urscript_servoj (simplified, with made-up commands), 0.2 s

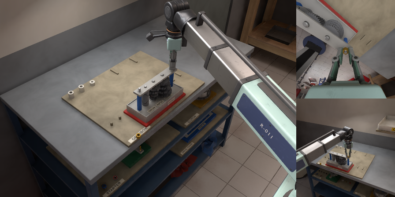R joints 20 100 123 123 0 -100 119, 702 -237 163, 0 0 -100, 66 -75 0, 16. Torso joints 614. Base. Camera 125 540 826, 50 -55 -66, -73 -68 1
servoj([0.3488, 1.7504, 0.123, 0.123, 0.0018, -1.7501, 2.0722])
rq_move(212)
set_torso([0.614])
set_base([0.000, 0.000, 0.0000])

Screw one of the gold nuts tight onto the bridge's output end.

servoj([0.3501, 1.7507, 0.122, 0.122, 0.0014, -1.7495, 2.6643])
rq_move(236)
set_base([0.000, 0.000, 0.0002])
